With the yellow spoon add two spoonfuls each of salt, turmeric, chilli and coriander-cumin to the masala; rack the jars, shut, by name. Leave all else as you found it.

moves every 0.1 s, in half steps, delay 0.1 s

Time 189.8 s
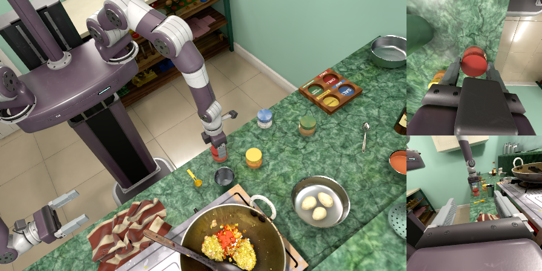C553 R371702350585500553553501415086e320642352 L472750418500600500458500591078e456626429

hold
hold
hold
hold
L499476502
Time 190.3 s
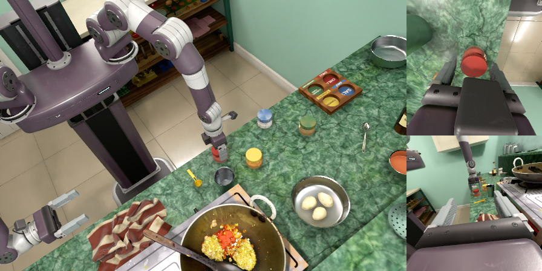C553 R371702350585500553553501415086e320642352 L472751418500600500458500591078e456626429

L508454502500494500500
L539446508500468500500
L573448512499440502500
L590454515499428502500
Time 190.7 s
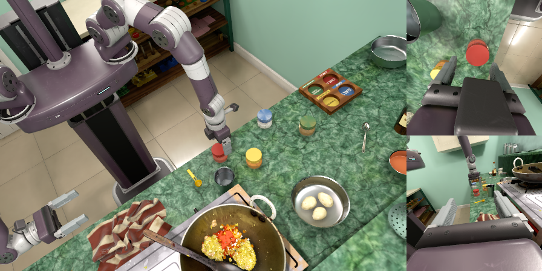C553 R371702350585500553553501415086e320642352 L478741419501600500444500583078e456619432

L592462516500430500504
L573472512500444500500
L548480508500462500500
L522488505500482500500
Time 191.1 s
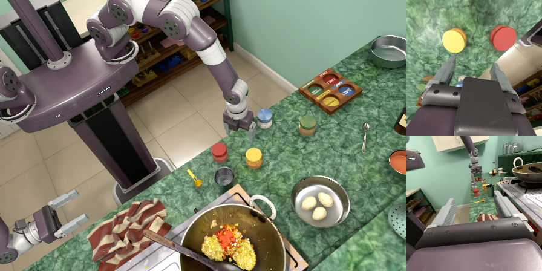C553 R371702350585500553553501415086e320642352 L496734422500600500411500545082e462617439

hold
L499498502501500498500
hold
hold
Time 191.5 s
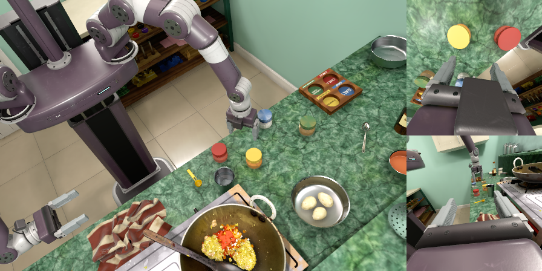C553 R371702350585500553553501415086e320642352 L497733422500600500410500543082e463617439

hold
B500503500
B502512500
B504526499
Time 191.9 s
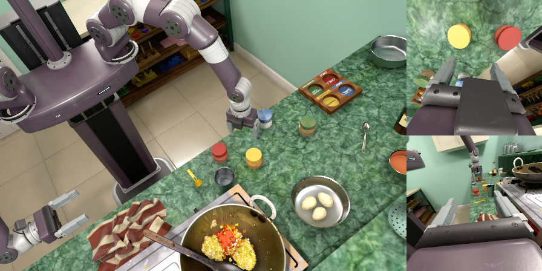C553 R372703350585500553553500415086e322642353 L498733423501600500410500544082e465617440

B507538499
B508548499
B509556499
B510560499
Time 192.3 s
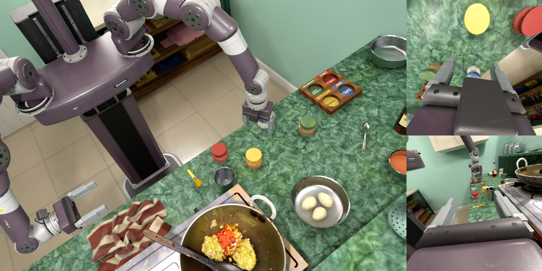C553 R388703358585500552552501415086e335642358 L514733430500600500410500544082e477618445

B510560499
B509557499
B509552499
B508543499
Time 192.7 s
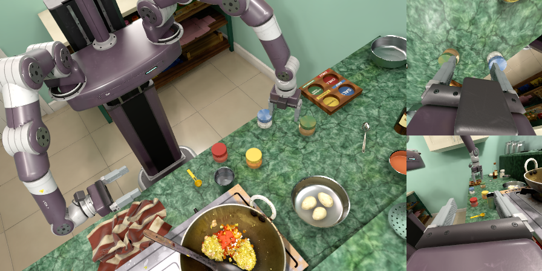C553 R412702369585500552552501415086e358642370 L539734441500600500410500544082e501617456

B505532499
B503519499
hold
hold
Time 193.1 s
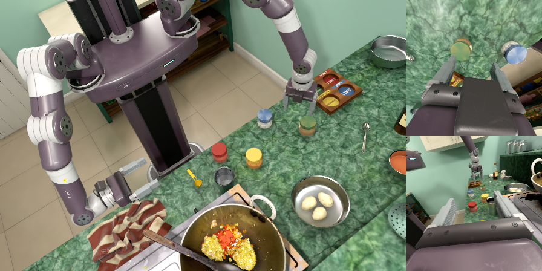C553 R424702374585501552552501415086e372642376 L550734445500600500410500544082e515617461

hold
hold
hold
hold
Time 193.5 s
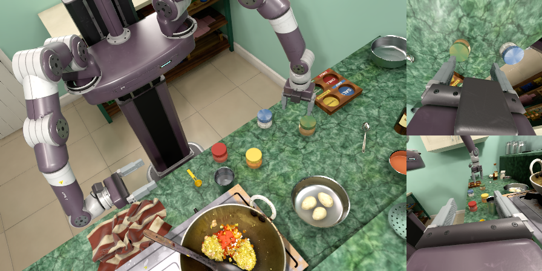C553 R422702373585500552552501415086e372642376 L549733445500600500410500544082e515617461

hold
hold
hold
L511504497
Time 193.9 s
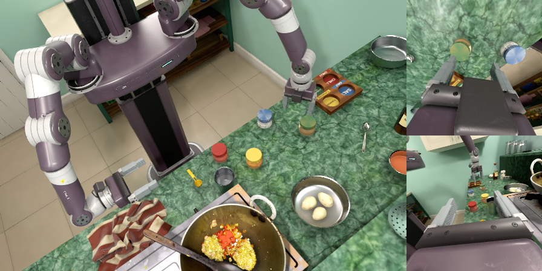C553 R422702373585500552552501415086e372642376 L549733445500600500410500544082e515617462

L527514492
L540522485
L545526484500498500500
L533526489
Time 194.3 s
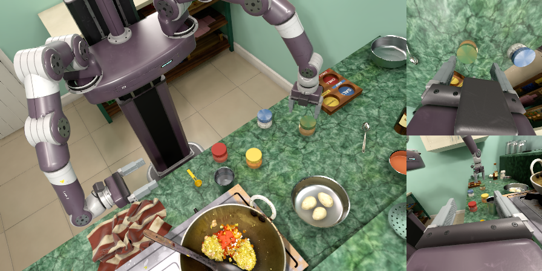C553 R423702373586500552552501414086e372642376 L557738442500600500410499544082e518626461

L519522494
L507512499
hold
L497498501498500499500
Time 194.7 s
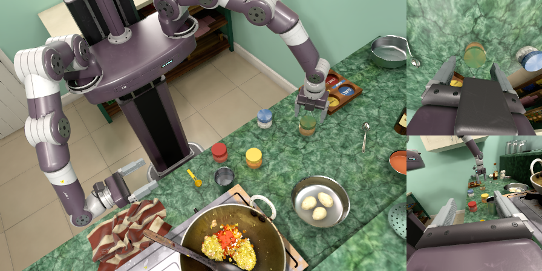C553 R423702373585500552552501415086e372642376 L560741441500600500410500544082e519631461

hold
hold
L499498502
L499500502
L497516501
